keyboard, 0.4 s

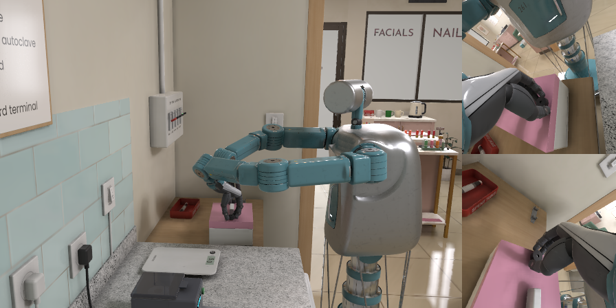R 7 527 1637, 0 100 0, 39 0 92, 22, tips 14 29 123, 22 65 125, 3 67 125. L 7 526 1453, 0 100 0, -80 0 -60, 22, tips 15 -28 124, 22 -64 125, 4 -65 125. Base. Camera 1508, 0 20 98, 100 -1 0

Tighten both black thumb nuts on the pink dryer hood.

R> s1 q35 z11 thumb 0 -6 1 index -1 5 0 middle 0 4 0 L> d1 q35 z12 thumb 0 4 0 index 0 -6 0 middle 0 -5 0
